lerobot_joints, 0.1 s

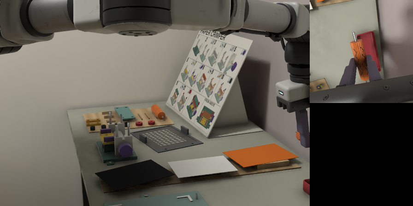R joints 52 100 -102 90 -84 70 -61, 828 -70 853, 15 4 -99, 98 14 15, 23. Torso joints 604. Base. Camera 429 -958 1191, 10 96 -27, 99 -12 -3
{"j1.pos": 51.8, "j2.pos": 99.9, "j3.pos": -101.7, "j4.pos": 89.9, "j5.pos": -83.5, "j6.pos": 70.3, "j7.pos": -61.1, "grip.pos": 21, "t1.pos": 604.2, "forward.pos": 0.0, "left.pos": 0.0, "turn_left.pos": 0.0}

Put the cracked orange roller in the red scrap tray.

{"j1.pos": 49.4, "j2.pos": 96.9, "j3.pos": -103.0, "j4.pos": 80.8, "j5.pos": -83.9, "j6.pos": 69.7, "j7.pos": -67.7, "grip.pos": 18, "t1.pos": 604.2, "forward.pos": 0.0, "left.pos": 0.0, "turn_left.pos": 0.0}
